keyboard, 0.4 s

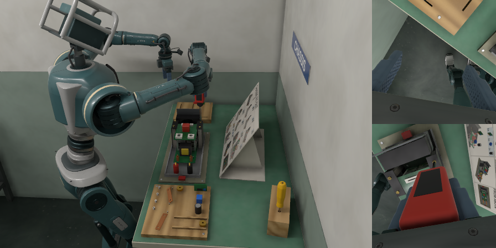R 31 735 1498, 1 100 3, 97 0 -22, 42. L -132 781 1771, 0 100 0, 29 0 -96, 84. Base. Camera 995, -2 51 86, 100 4 0

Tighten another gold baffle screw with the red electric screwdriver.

R> a25 r31 w2 x10
